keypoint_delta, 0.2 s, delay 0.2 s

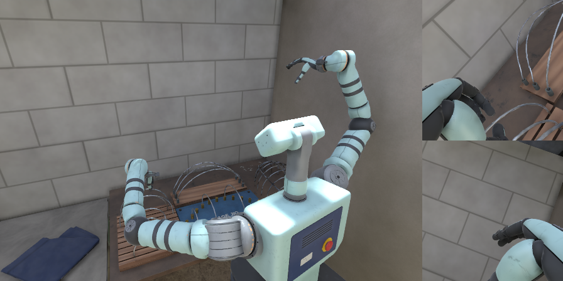R 362 139 1058, -62 70 35, -17 -55 82, 81, tips 13 -10 103, 18 89 104, 3 90 105. L -293 662 947, 12 99 5, 12 4 -99, 6, tips 15 -26 91, 15 -53 92, 5 -37 62. Base. Camera 827, 0 40 92, 100 0 0

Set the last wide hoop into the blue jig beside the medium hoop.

R500500500501500500500500500 L456510509501500513492500502t500500500i500500500m500500501
